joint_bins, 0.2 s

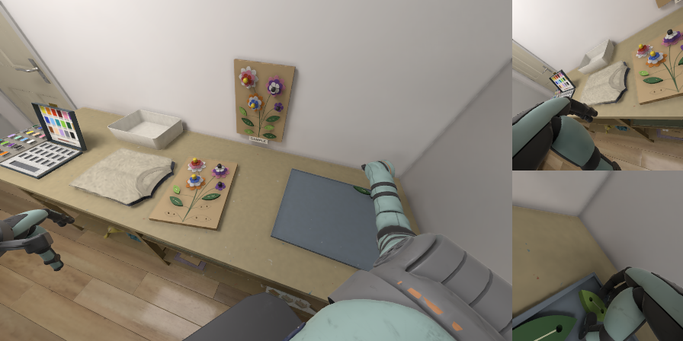R joints 7 44 41 61 27 -104 111, 220 -765 6, 0 0 -100, -57 -82 0, 11, tips 15 22 90, 15 55 91, 6 36 59. L joints 42 47 -16 136 105 -149 115, 419 205 253, 0 0 -100, -100 0 0, 81, tips 13 10 103, 18 -89 104, 3 -90 105. Torso joints 276. Base. Head -30 40. Camera 113 -44 607, 60 -38 -70, -50 -87 5

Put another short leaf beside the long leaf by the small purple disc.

128 128 130 131 129 124 128 0 128 128 128 128 128 128 128 128 127 128 128 128 128 128 128 128 255 128 128 128 128 128 128 128 128 128 128 128 128 128 128 128
